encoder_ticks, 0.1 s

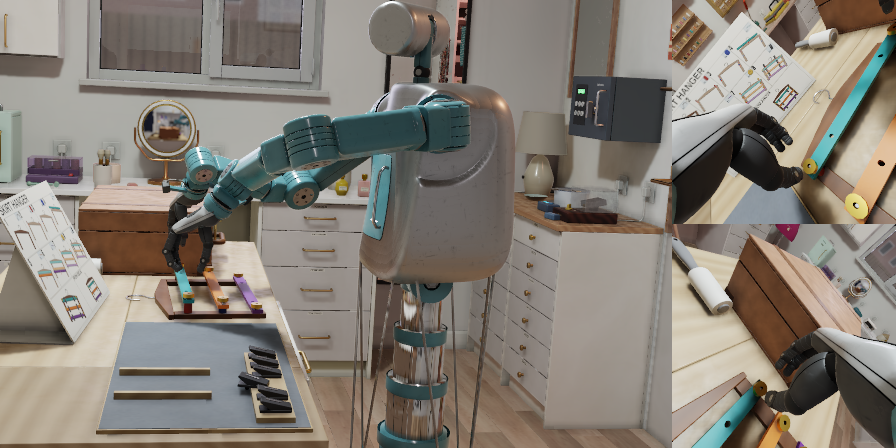R joints 49 10 -34 72 -8 -110 89, 564 -252 118, 0 0 -100, 29 -96 0, 33, tips 15 23 124, 24 71 125, 6 71 125. L joints 87 24 -108 91 46 -52 73, 540 61 116, 0 0 -100, -96 27 0, 34, tips 14 -23 124, 24 -72 126, 6 -71 125. Torso joints 410. Base. Camera 559 2048 530, -16 -97 -15, -99 16 5
2604,2162,1662,2867,1961,793,3065,33,15,23,124,24,71,125,6,71,125,3043,2318,814,3087,2566,1453,2879,34,14,-23,124,24,-72,126,6,-71,125,410,0,0,2048

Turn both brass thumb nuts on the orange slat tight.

2605,2160,1661,2866,1960,791,3066,33,15,23,124,24,71,125,6,71,125,3043,2321,814,3090,2565,1455,2878,34,15,-22,124,24,-71,126,7,-71,125,410,0,5,2041
